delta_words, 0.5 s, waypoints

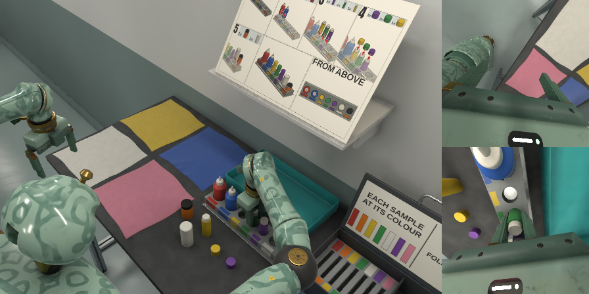R 100 904 712, -1 100 0, 74 0 68, 27. L -461 740 787, 1 100 -1, 47 0 88, 110. Base. Camera 962, 0 66 75, 100 0 0

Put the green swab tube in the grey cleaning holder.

R down 4 tipright 1 open 19 L down 1 away 1
